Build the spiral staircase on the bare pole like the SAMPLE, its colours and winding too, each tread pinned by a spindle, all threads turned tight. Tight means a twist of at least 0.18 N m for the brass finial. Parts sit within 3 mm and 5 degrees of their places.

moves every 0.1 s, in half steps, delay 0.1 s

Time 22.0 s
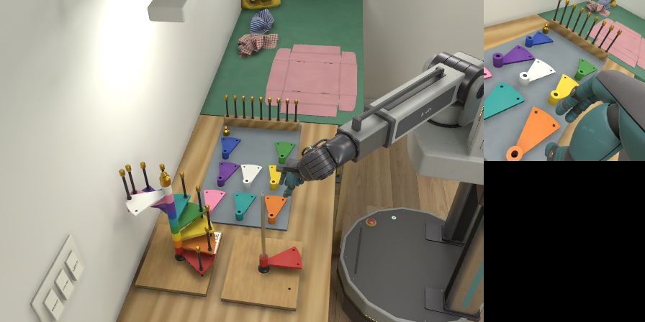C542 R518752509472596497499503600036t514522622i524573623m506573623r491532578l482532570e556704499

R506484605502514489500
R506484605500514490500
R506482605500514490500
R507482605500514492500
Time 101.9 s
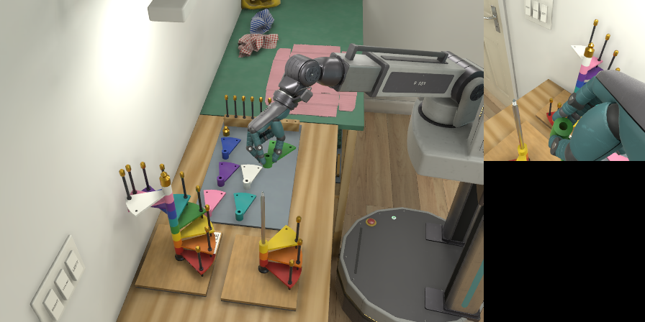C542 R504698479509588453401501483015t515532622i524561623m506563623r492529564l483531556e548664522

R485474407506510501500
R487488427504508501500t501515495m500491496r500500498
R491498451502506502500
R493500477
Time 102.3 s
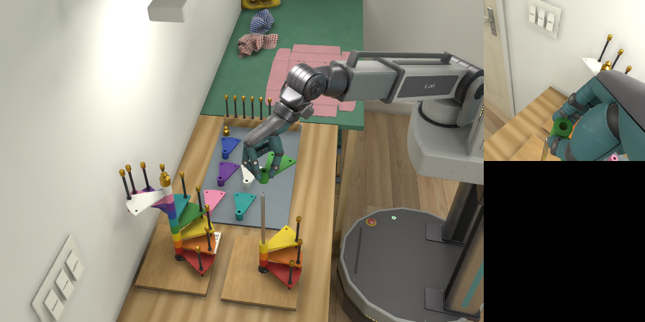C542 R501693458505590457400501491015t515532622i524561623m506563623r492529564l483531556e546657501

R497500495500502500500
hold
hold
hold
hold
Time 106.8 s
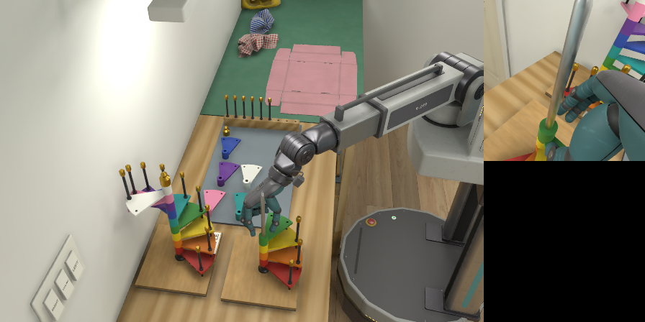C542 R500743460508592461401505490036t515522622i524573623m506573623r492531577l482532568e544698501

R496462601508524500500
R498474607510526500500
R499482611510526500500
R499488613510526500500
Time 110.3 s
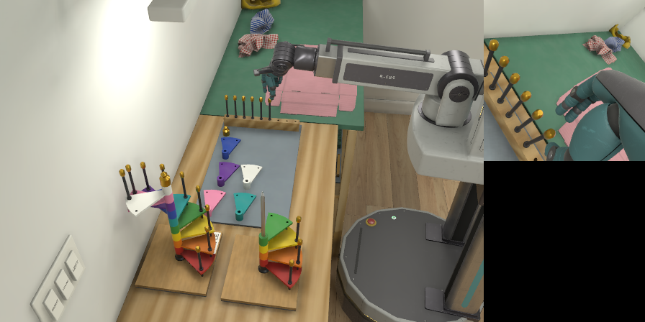C542 R510743616501600498475502597036t515522622i524573623m506573623r492531578l482532570e545694588

hold
hold
hold
R498514502500502500500t500503500i500496500m500497500
R500528502t500507500i500495500m500493500
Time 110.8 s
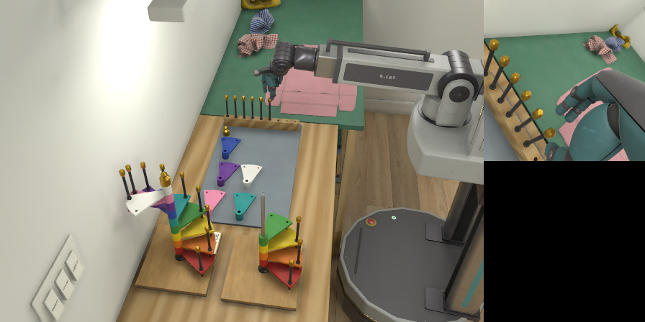C542 R510743616501600498475502597036t515522622i524573623m506573623r492531578l482532570e546694588

R500530502t500510500i500494500m500496500
R498524502t500504500i500494500m500495500
R498516502t500503500i500495500m500496500
R498512502i499498500m500498500r500500499
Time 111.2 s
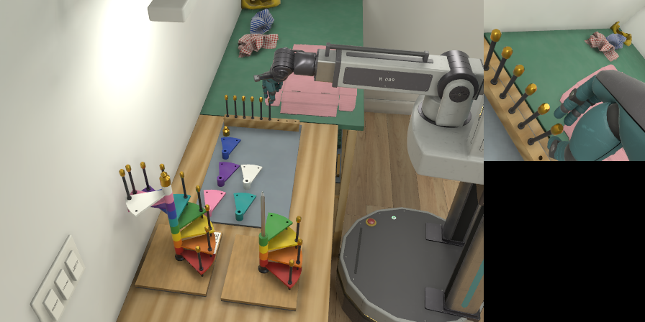C542 R510749616501600498476502597022t515530622i524566623m506567623r492531578l482532570e545699588

Rt501508498i499496499m500496499r500499497l500500499
Rt500501500i500499500m500499500r500500499l500500501
Rt500502499i500497499m500498499l500500501
Rt500507498i500495499m500496499r500499497l501499498
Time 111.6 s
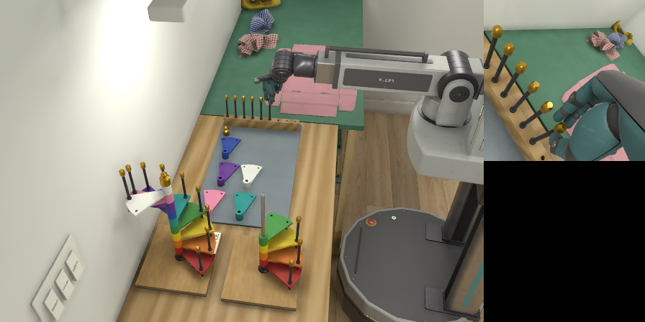C542 R510750616501600498476502597014t516534621i523562623m506563622r492531577l482532570e545700588

Rt500500501i500499500m500499501r499500500l500500501
Rt500501501i500499500m500498501
Rt500495502m500502501
Ri500497499m500502500
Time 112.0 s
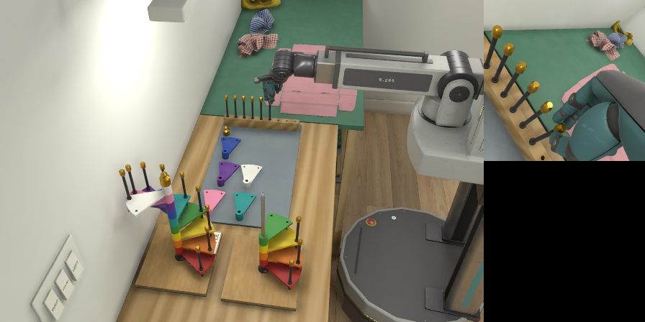C542 R510750616501600498476502597010t515535621i523560622m506561623r491531578l481532570e545700588

Ri500496499
Ri500499500
Ri500502501
Ri500501500
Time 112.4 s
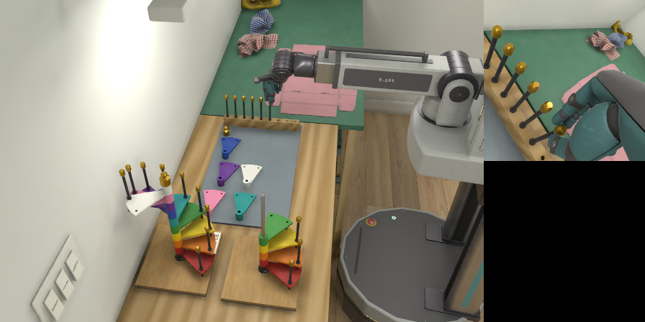C542 R510750616501600498476502597013t515532622i523557622m507563623r491531578l481532570e545700588

Ri500497499
Ri500497499
Ri500502501
hold
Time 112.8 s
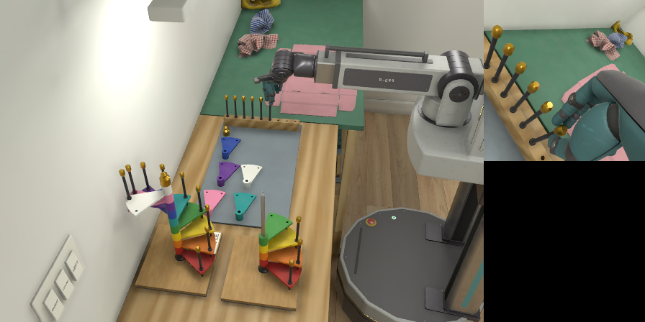C542 R510750616501600498476502597013t515532622i524556621m507563623r491531578l481532570e545700588

hold
Ri500498500
Ri500496499
Ri500496499
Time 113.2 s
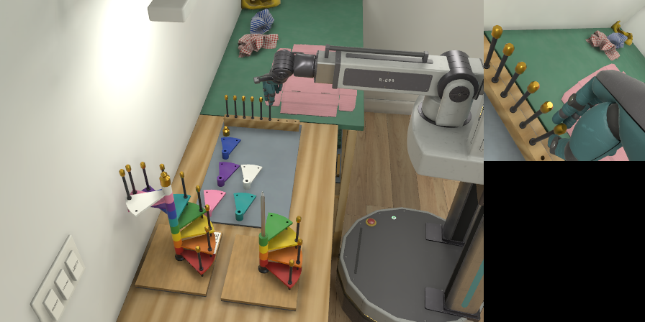C542 R510750616501600498476502597014t515532622i524558622m507563623r491531578l481532570e545700588

Ri500496499
Ri500497499
Rt500504499i500501500m500499500
Rt500509498i499499500m500496499r501500498l501500499
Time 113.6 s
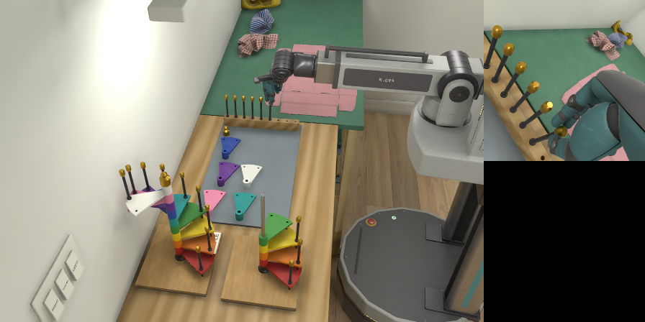C542 R510750616501600498476502597011t515532622i524553621m507563623r491531578l481532570e545700588

Rt500504500i500499500m500497500r501500500l501500500
Rt500504500i500504501m500496500
Rt500498500i501501500m500501500
Rt500501500i500499500m500499500
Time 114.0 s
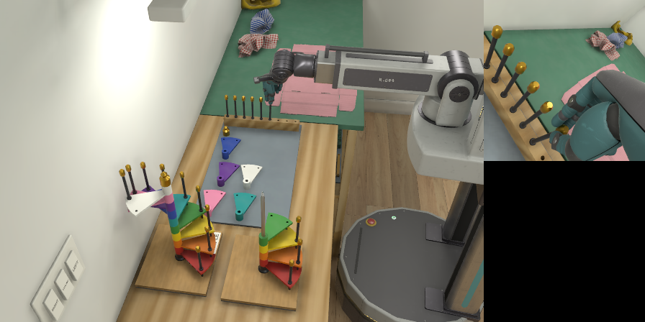C542 R510750616501600498476502597006t515537622i523555621m507560623r492531578l482532570e545700588

Rt500506498i500496499m500497499r499500499
Rt501511497i499495499m499494498r500499496l501500497
Rt501513495i499495498m499493497l502499496
Rm499492497r500499496
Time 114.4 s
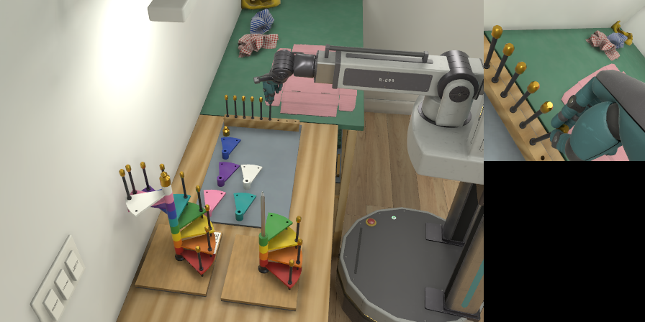C542 R510750616501600498476502597003t516538622i524552620m506561623r491531577l482532569e545700588

Rt500511496i499497499m500491496r500499496l502499496
Rt500510496i499497499r500499496l501499496
Rr500499496l501499496
Rt499510496r500499496l501499496
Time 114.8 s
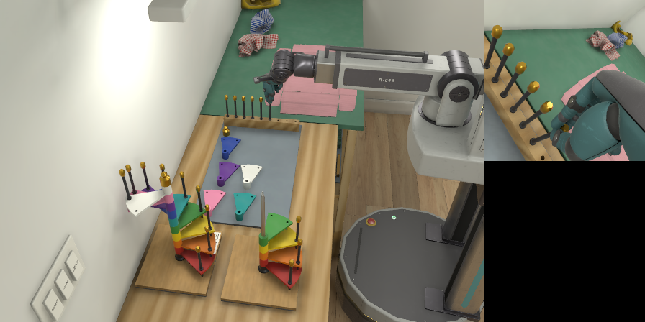C542 R510750616501600498476502597001t516540621i523550620m506560623r492530572l484530563e545700588

Rr500499496l501500497
Rr500499496
Rr500499496l500501499
R500498502
R500480502r500500496l500501499
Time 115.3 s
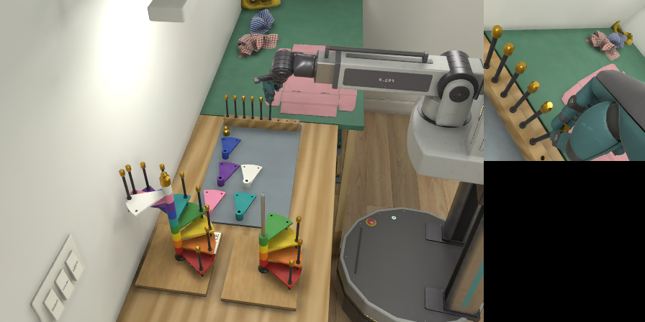C542 R510750616501600498476502597001t516539621i523550620m506560623r492528567l484530559e545700588

R498462500
R499454496500496500500
R499454486500488498500
R498460457501478496500
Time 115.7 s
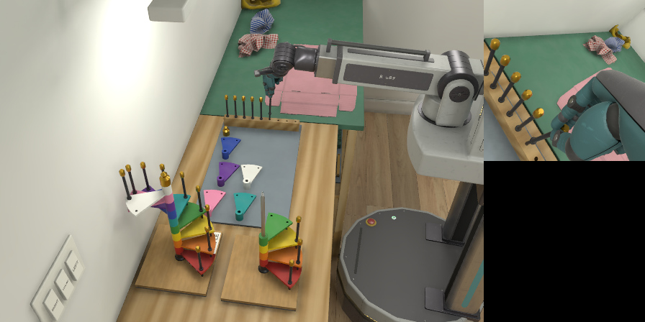C542 R511742616501600498473502596001t516539621i523550620m506560623r492528565l483531557e546694588

R495468425501472496500
R495472407501470496500
R496476402501472496500
R498480400502474498500
